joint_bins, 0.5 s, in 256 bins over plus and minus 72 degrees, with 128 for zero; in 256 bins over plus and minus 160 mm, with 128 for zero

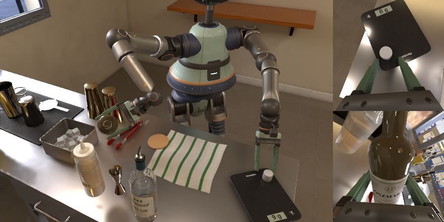R joints -36 125 11 107 59 -95 -97, 383 -593 161, -4 -90 -43, -65 -30 70, 76. L joints 91 -14 -121 23 -67 49 13, 683 -46 45, 47 -21 -86, -40 -92 1, 52. Torso joints 383. Camera 1181 -593 821, -75 24 -61, 32 95 -2

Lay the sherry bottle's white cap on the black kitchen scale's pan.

124 130 129 125 131 128 124 210 139 135 127 147 127 128 138 167 128
